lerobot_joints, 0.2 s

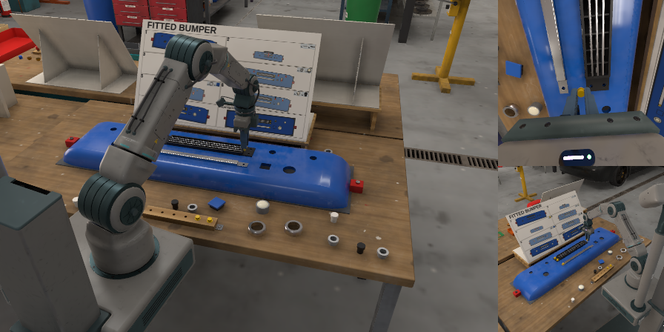R joints 8 47 5 81 -4 53 -101, 658 -47 128, -1 1 -100, 99 16 -1, 12. Torso joints 577. Base. Camera -457 -559 890, 75 33 -57, 41 -91 0
{"j1.pos": 8.0, "j2.pos": 46.9, "j3.pos": 5.3, "j4.pos": 81.2, "j5.pos": -4.5, "j6.pos": 52.6, "j7.pos": -100.6, "grip.pos": 11, "t1.pos": 577.4, "forward.pos": 0.0, "left.pos": 0.0, "turn_left.pos": 0.0}

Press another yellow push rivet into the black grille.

{"j1.pos": 8.0, "j2.pos": 50.8, "j3.pos": 5.3, "j4.pos": 75.2, "j5.pos": -4.7, "j6.pos": 54.3, "j7.pos": -100.9, "grip.pos": 0, "t1.pos": 577.4, "forward.pos": 0.0, "left.pos": 0.0, "turn_left.pos": 0.0}
